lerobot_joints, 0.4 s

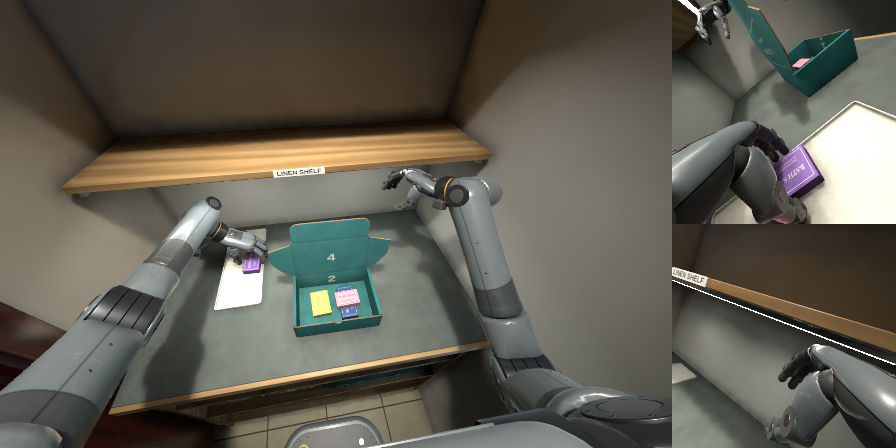R joints 13 25 8 114 54 -64 -1, 626 -243 1125, 34 45 -83, 85 23 47, 52, tips 17 13 123, 27 81 125, 6 81 125, -16 81 121. L joints 49 27 -24 41 80 -81 -88, 641 224 879, 0 -4 -100, -1 100 -4, 66, tips 17 -5 124, 27 -87 125, 6 -88 125, -16 -86 121. Torso joints 766. Base. Camera 131 -11 1524, 71 -9 -70, -13 -99 0
{"right_j1.pos": 13.4, "right_j2.pos": 25.2, "right_j3.pos": 7.6, "right_j4.pos": 114.3, "right_j5.pos": 53.6, "right_j6.pos": -63.7, "right_j7.pos": -1.1, "right_grip.pos": 54, "right_thumb_x.pos": 16.6, "right_thumb_y.pos": 12.5, "right_thumb_z.pos": 123.4, "right_index_x.pos": 26.6, "right_index_y.pos": 81.0, "right_index_z.pos": 125.1, "right_middle_x.pos": 5.6, "right_middle_y.pos": 81.0, "right_middle_z.pos": 124.8, "right_ring_x.pos": -15.6, "right_ring_y.pos": 80.7, "right_ring_z.pos": 121.0, "left_j1.pos": 48.9, "left_j2.pos": 26.8, "left_j3.pos": -23.9, "left_j4.pos": 41.0, "left_j5.pos": 80.4, "left_j6.pos": -81.3, "left_j7.pos": -88.4, "left_grip.pos": 69, "left_thumb_x.pos": 17.2, "left_thumb_y.pos": -5.1, "left_thumb_z.pos": 124.1, "left_index_x.pos": 27.2, "left_index_y.pos": -87.0, "left_index_z.pos": 124.8, "left_middle_x.pos": 5.6, "left_middle_y.pos": -88.0, "left_middle_z.pos": 124.8, "left_ring_x.pos": -16.1, "left_ring_y.pos": -85.9, "left_ring_z.pos": 121.0, "t1.pos": 765.6, "forward.pos": 0.0, "left.pos": 0.0, "turn_left.pos": 0.0}

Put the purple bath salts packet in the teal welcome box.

{"right_j1.pos": 13.5, "right_j2.pos": 25.2, "right_j3.pos": 7.5, "right_j4.pos": 114.1, "right_j5.pos": 53.5, "right_j6.pos": -63.7, "right_j7.pos": -1.1, "right_grip.pos": 54, "right_thumb_x.pos": 16.7, "right_thumb_y.pos": 12.3, "right_thumb_z.pos": 123.4, "right_index_x.pos": 26.3, "right_index_y.pos": 81.2, "right_index_z.pos": 125.1, "right_middle_x.pos": 5.6, "right_middle_y.pos": 80.7, "right_middle_z.pos": 124.8, "right_ring_x.pos": -15.6, "right_ring_y.pos": 80.4, "right_ring_z.pos": 120.9, "left_j1.pos": 50.1, "left_j2.pos": 25.9, "left_j3.pos": -24.1, "left_j4.pos": 37.8, "left_j5.pos": 80.5, "left_j6.pos": -80.7, "left_j7.pos": -90.0, "left_grip.pos": 60, "left_thumb_x.pos": 17.2, "left_thumb_y.pos": -8.9, "left_thumb_z.pos": 124.1, "left_index_x.pos": 27.3, "left_index_y.pos": -83.2, "left_index_z.pos": 124.8, "left_middle_x.pos": 5.6, "left_middle_y.pos": -83.8, "left_middle_z.pos": 124.8, "left_ring_x.pos": -16.1, "left_ring_y.pos": -83.0, "left_ring_z.pos": 121.0, "t1.pos": 765.5, "forward.pos": -0.2, "left.pos": 0.0, "turn_left.pos": 0.0}
